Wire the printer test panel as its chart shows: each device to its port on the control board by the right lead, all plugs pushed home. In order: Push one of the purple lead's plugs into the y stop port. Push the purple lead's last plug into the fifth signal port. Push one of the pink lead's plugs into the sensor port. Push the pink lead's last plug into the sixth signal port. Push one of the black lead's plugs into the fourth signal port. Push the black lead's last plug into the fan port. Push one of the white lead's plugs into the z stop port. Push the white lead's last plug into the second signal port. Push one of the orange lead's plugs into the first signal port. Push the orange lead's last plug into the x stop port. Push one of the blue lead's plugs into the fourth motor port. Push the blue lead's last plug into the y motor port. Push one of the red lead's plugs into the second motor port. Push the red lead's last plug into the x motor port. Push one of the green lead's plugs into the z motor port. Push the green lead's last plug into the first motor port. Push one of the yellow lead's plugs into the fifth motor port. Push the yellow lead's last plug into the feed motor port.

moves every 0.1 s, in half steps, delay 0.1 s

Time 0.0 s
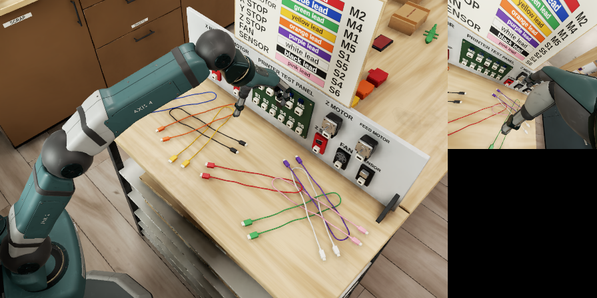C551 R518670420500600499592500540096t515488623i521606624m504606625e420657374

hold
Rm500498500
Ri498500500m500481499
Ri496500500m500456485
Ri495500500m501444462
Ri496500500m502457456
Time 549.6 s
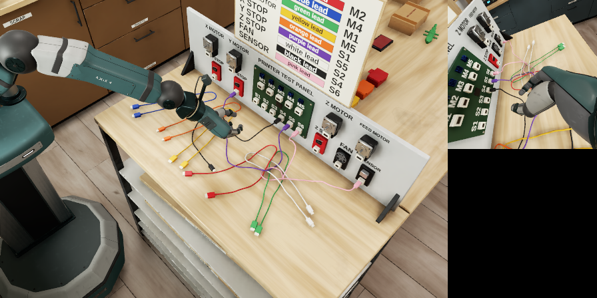C551 R504720453556554563540549423014t515527625i515567625m507543574e381644437

R425516504521534559500
R426514506517536558500
R428508506513538559500
R427506504508540558500
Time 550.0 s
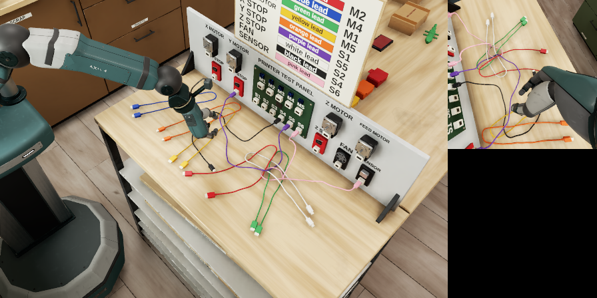C551 R490723453548564560502567426014t515527625i515567625m507543574e378641438

R427506504504540556500
R429504505500540557500
R430502507494540559500
R432504507490540557500
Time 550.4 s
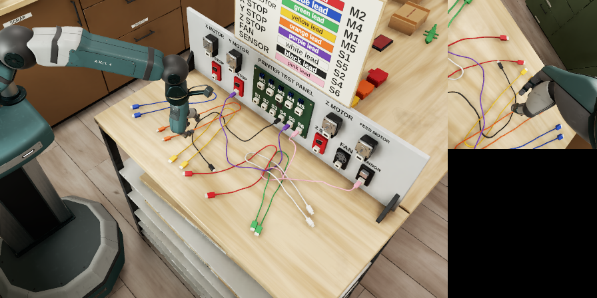C551 R472725453533581547449558436014t515527625i515567625m507543574e380643439

R432506507485538554500
R434506506481536553500
R440506507478534552500
R448508507477528546500
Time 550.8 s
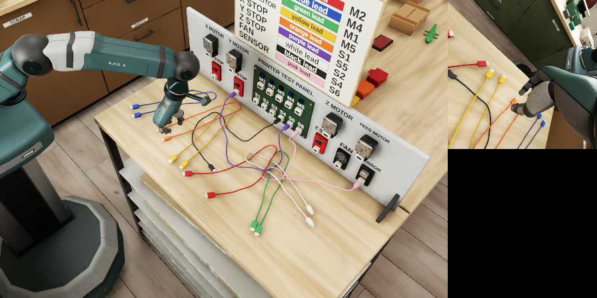C551 R457726453511595530417526450014t515526625i515567625m507543574e386651442

R462508506481520535500
R474504504487512523500
R486502501492506512500
hold
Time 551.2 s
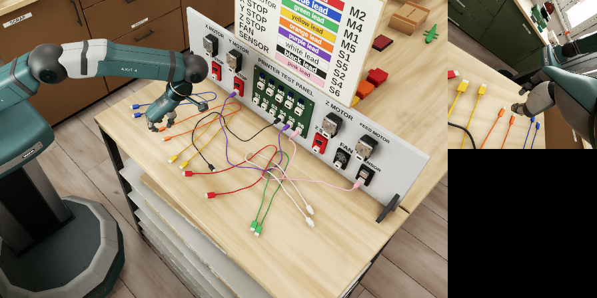C551 R450728453493598518408501460014t515526625i515567625m507543574e391660445

hold
hold
B502500500
B510500500
B522500501
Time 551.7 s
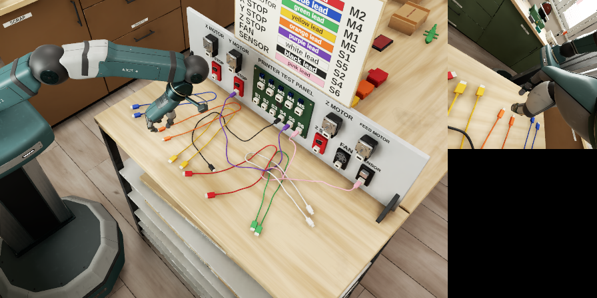C551 R449728453493598517408500461014t515526625i515567625m507543574e391660445

B535500501
B545500501
B553500502
B560500502
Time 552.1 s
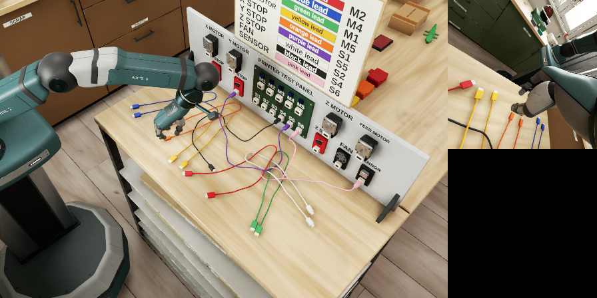C551 R458728444493598517408500460014t515526625i515567625m507543574e400660436

B565500502
B568500502
B569500503
B566500503
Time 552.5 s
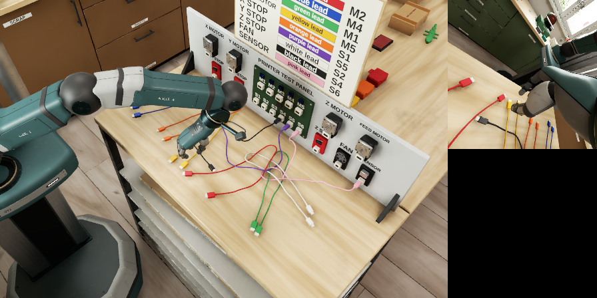C551 R477728426493598517408500460014t515526625i515567625m507543574e418660417

B561500503
B556500502
B548500502
B537500501
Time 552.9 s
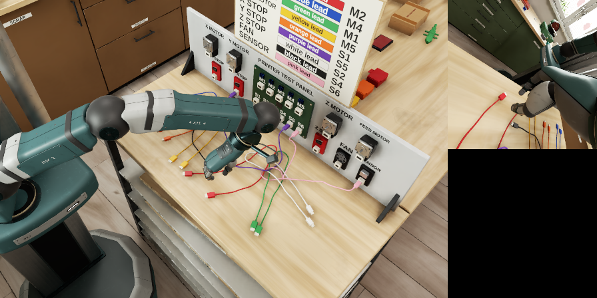C551 R495728408492598517409500459014t515526625i515567625m507543574e437660399

B526500501
B514500500
hold
hold
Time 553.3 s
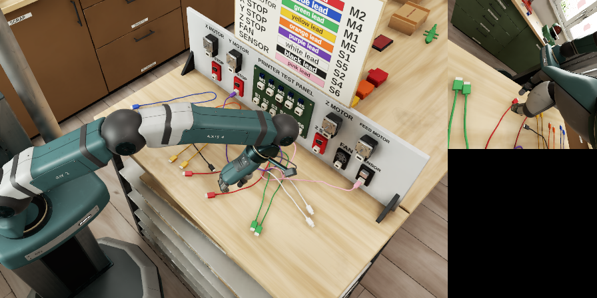C551 R503728400492598517409500459014t515526625i515567625m507543574e445660390

hold
hold
hold
hold
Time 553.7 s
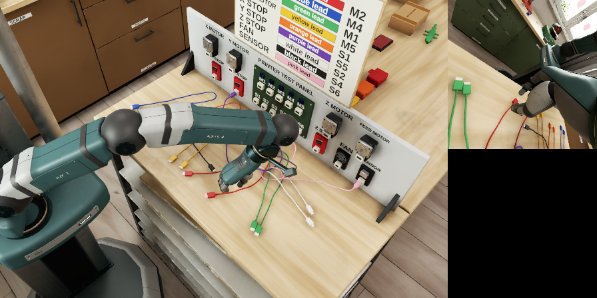C551 R503728400492598517409500459014t515526625i515567625m507543574e445660390

R491502514500498500500
R480506531498494500500
R467510554498490498500
R458514571498486498500
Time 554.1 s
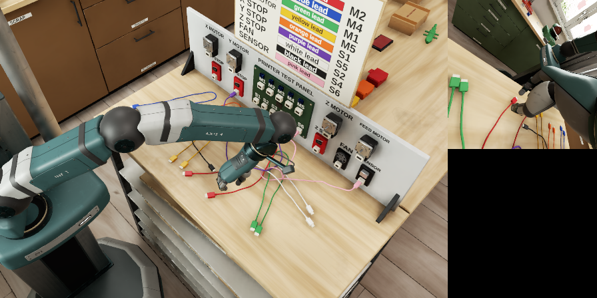C551 R501728403492598517410500457014t515526625i515567625m507543574e444659392

R452518588498482498500
R450520599496482499500
R457524593496482499500
R466526579498484498500
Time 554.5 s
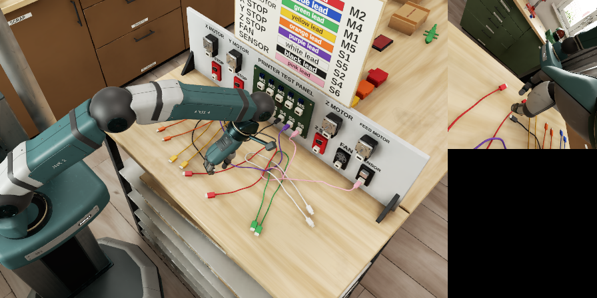C551 R491732420492599513415500447014t515526625i515567625m507543574e438654402

R477522554500488498500
R487516534500492498500
R495508515
hold
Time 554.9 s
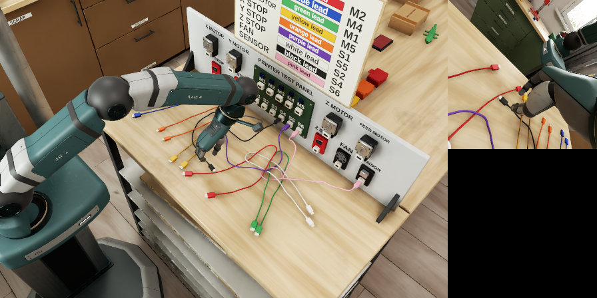C551 R486737433492599511420500440014t515526625i515567625m507543574e435655410

hold
hold
hold
hold
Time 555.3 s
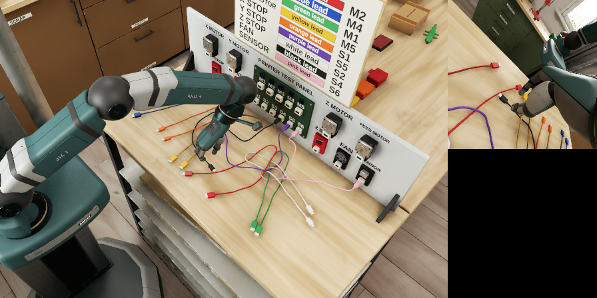C551 R485737434492599511421500439014t515526625i515567625m507543574e435655411

R501512496498502500500t500505499i500498500
R502524491498506498500t501509498i501495499m500500498
R506534489497508497500t500504500i500499500m499500500
R504534489497508497500t500505499i500496499m500500499
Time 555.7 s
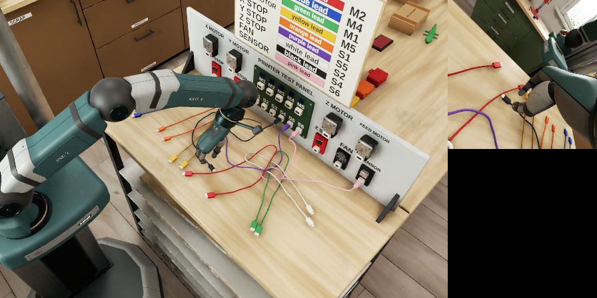C551 R486741433493599510419500441007t515532624i516564625m507543573e436656410

R503530493t500496501i499501501m500500501
R500526498498502500500
R500522500
R500518500
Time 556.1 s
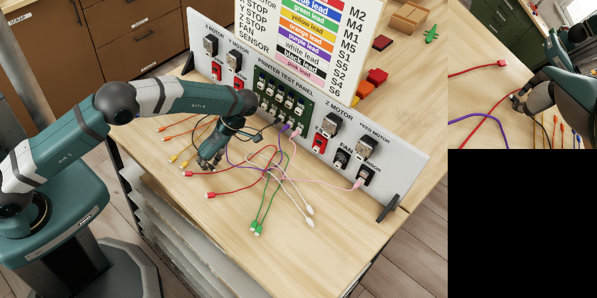C551 R487747432494599509417499444009t515530624i515565626m507543574e438659410

R500512500
hold
Rt500506500i501494500
hold
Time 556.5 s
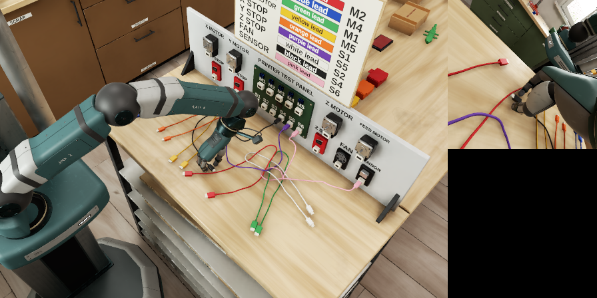C551 R487748432494599509417500444010t515529624i515564626m507543574e438660411

hold
Rt500505500i501492499
Rt500505500i501492499
Ri501491499
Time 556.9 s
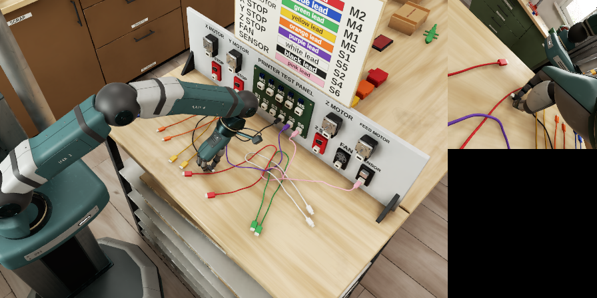C551 R486748432493599508417499444002t515536625i515562627m507543574e438660411

Rt500501500i501494499
Rt500504498i501491497m500500499
Rt501509497i502487496m500500497
Rt501511496i502485495
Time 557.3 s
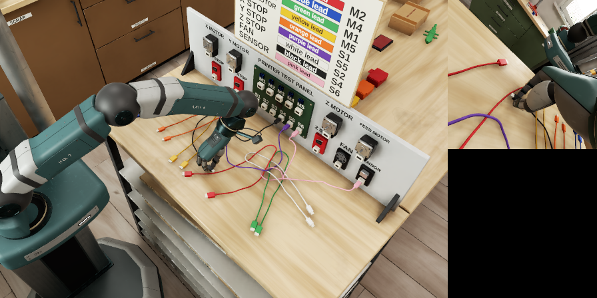C551 R486748432493599508417499444000t515537625i515560627m507543574e438660411

Rm500500497
Rm500500497
Rm500500497
Rm500500497
hold
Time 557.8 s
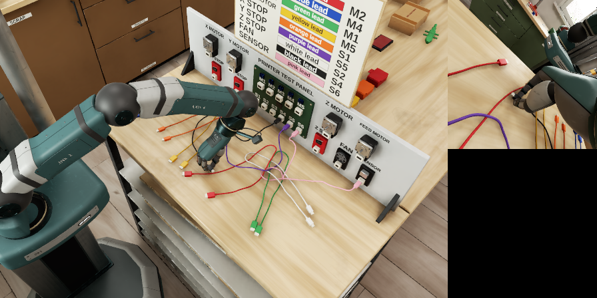C551 R486748432493599508417499444000t516538624i515560627m507543569e438660411

R504502501502500498500m500500497
R506486501503498497500
R505476497511492495500
R502472491523478493500m500500497
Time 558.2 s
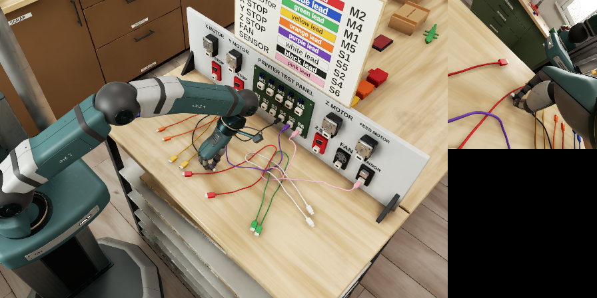C551 R487747432494599509418500443000t515537624i516559626m507544566e438659410

R503476487535464490500
R506480482541454489500
R506484480542446487500m500501499
R506484482541442483500
